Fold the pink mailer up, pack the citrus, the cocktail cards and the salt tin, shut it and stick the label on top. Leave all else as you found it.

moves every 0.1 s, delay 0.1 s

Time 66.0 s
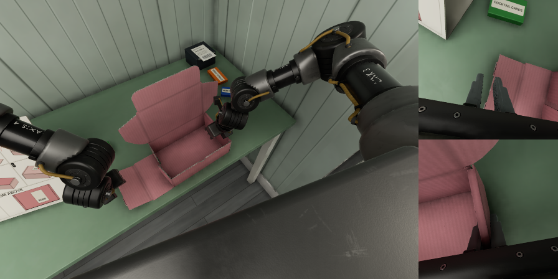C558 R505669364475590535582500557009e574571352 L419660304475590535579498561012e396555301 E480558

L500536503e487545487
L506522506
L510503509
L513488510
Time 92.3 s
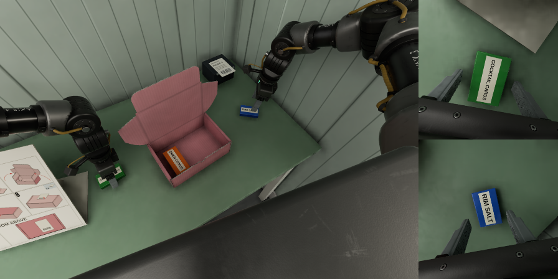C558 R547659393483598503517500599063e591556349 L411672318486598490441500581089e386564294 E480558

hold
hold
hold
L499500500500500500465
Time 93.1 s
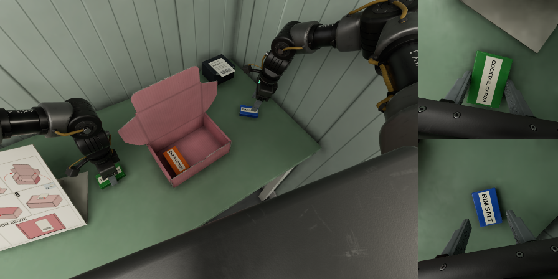C558 R547659393482598503517500599063e591556349 L411673318486599490442500581058e386565294 E480558

hold
L500486500500500500494
L500462500
L501442499500501500500
L503436496500503500500
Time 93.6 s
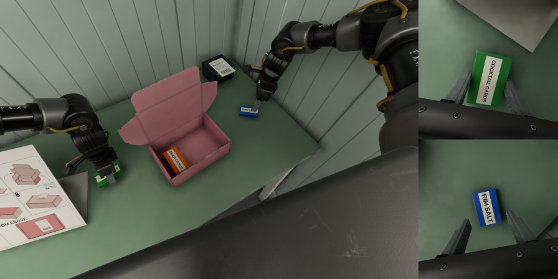C558 R547659393483598503517500599063e591556349 L411663318486599491442499581058e383556293 E480558

L511447489503509500500e492460494
L522471479506518499500e496475496
L537492476506527499500
L550500483504534500500
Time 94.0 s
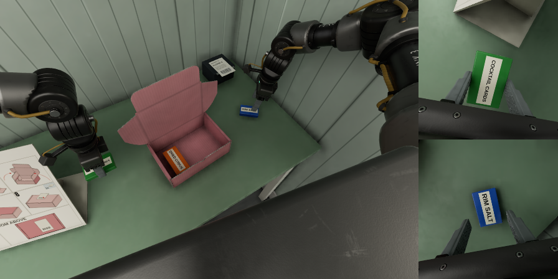C558 R547659393483598503517500599063e591556349 L415645314485599497453495588058e381545291 E480558

L560503499500537501500
L566503516497538502500
L569502529496538502500e567500529
L568501535497537502500e570496524
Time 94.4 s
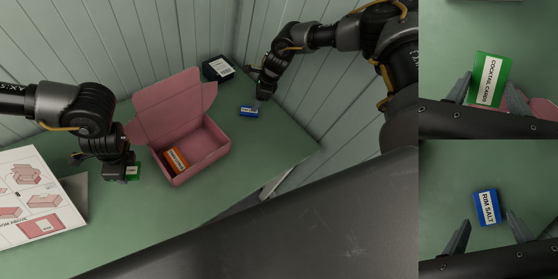C558 R547659393483598503517500599063e591556349 L442647314486599506509495599058e405546304 E480558

L567499538499537502500e568497517
L566498539501537502500e567498512
L564498541501536502500
L563495545499537501500
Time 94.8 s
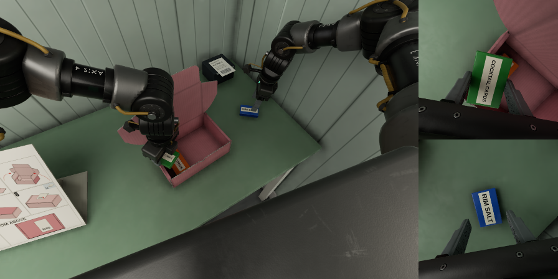C558 R547659393483598503517500599063e591556349 L469647329487598511558499581058e433545310 E480558

L549498535499529500500
L524497519500515500500
L505499506
hold
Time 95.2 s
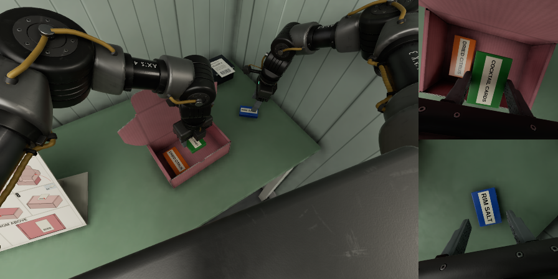C558 R546660393482598503517500599063e590557349 L485646341489598514582501558058e445546309 E480558

hold
hold
hold
L500520500e498524501
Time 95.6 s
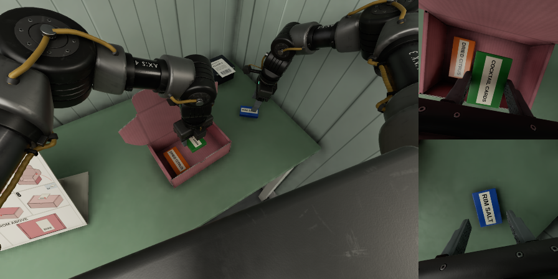C558 R547660393483598503517500599063e591557349 L486646341490598514582500558058e446546310 E480558

L499540500e497549500
L498551500e497558497
L498548501e500551494
L499540499e503539494
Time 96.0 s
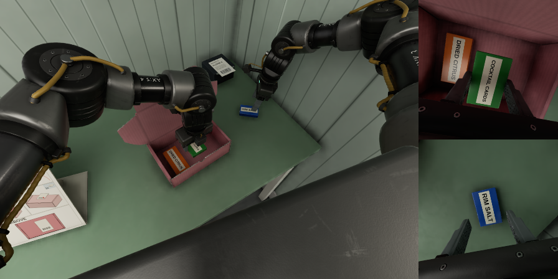C558 R547659393482598503517500599063e591556349 L485661341490599513581500558058e445566308 E480558

L499527498e501526495
L495515495e490519496
L489507493
L491502494
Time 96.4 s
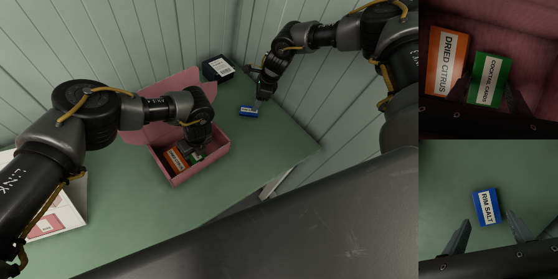C558 R547659393482598503517500599063e590556349 L484671340490598514581500558058e442574307 E480558

hold
L500499499
hold
hold
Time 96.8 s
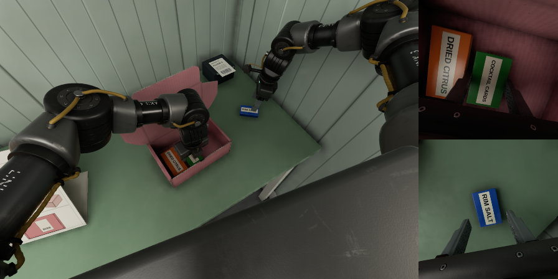C558 R547659393482598503517500599063e591556349 L482672339490598514581500558058e441574307 E480558

R500500500500500500514 L499500500500500500510
L499500500500500500509
hold
hold
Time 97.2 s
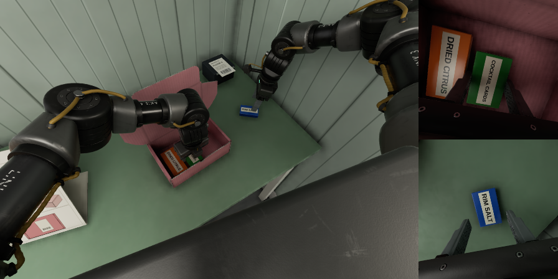C558 R547659393482598503517500599073e591556349 L482672339490598514581500558066e441574307 E480558

hold
hold
R499501499 L500487500
R499505499 L500465500
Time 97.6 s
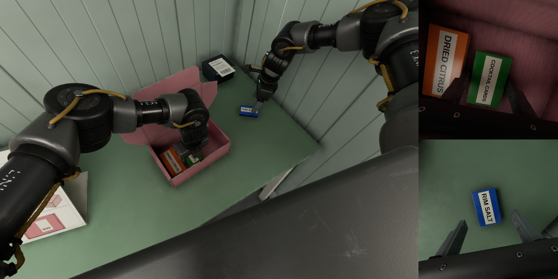C558 R547659393482598503517500599077e591556349 L482670339490598514581500558067e441573307 E480558

R499508499 L500447500
R500509499 L499442499500501500500e492450507
R500510499 L494446492499508501500e491439505
R500511500 L484455480497519502500e481445502
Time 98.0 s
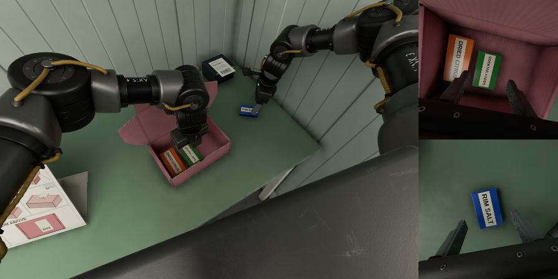C558 R547662392482598503517500599077e590558349 L482651339490598515582500557067e438561309 E480558

R500512500 L475464469495530503500e467458497
R499511500 L468469463495538503500
R499512499 L464473461495542502500
R499508501 L464471464497544500500
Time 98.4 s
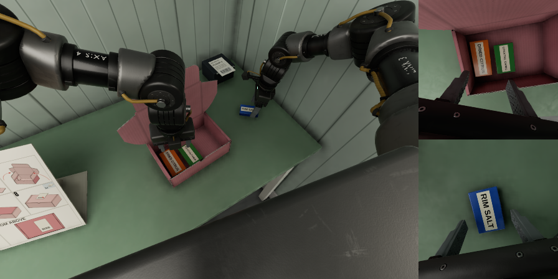C558 R547667392483598503517500599077e589561350 L472635326492599514599505516067e426541309 E480558

R501509499 L462472466498545498500
R501507499 L461472468499545496500
R500505500 L461472470499544495500
R499506500 L460473470500544495500e431482459
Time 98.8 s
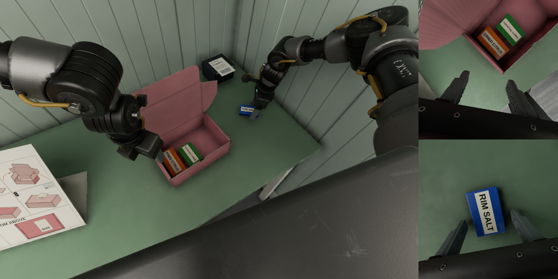C558 R547670392482598503517500599077e587564350 L454622311506599513585502448067e395529297 E480558

R499505500 L469478477500535496500
L484488487500519497500
hold
hold
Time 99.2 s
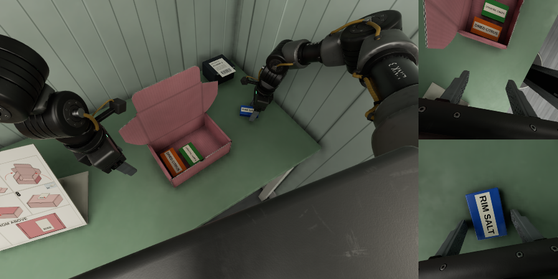C558 R547673393483598503517500599077e587565350 L447617306515598511565499424067e381526288 E480558

hold
hold
hold
R499498499 L498500499
